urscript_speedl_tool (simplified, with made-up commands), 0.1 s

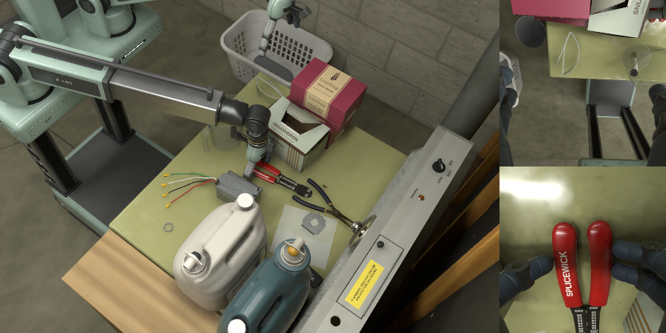R 49 1249 745, 4 100 -2, 51 -1 86, 52, tips 0 -35 134, 12 34 134, -12 34 134. L 95 933 976, 1 100 0, -60 0 -80, 126, tips 0 75 145, 12 -74 147, -12 -74 147. Camera 1256, 2 86 51, 100 -2 0

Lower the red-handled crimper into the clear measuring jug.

right: speedl(in_tool([0.000, 0.000, 0.000, 0.00, 0.00, 0.00]), a=5)
right: rq_move(159)
right: set_thumb([0.000, 0.000, 0.000])
right: set_index([0.000, -0.028, 0.004])
right: set_middle([0.000, -0.022, 0.004])
left: speedl(in_tool([0.000, 0.000, 0.000, 0.00, 0.00, 0.00]), a=5)
left: rq_move(0)
left: set_thumb([0.000, 0.000, 0.000])
left: set_index([0.000, 0.000, 0.000])
left: set_middle([0.000, 0.000, 0.000])
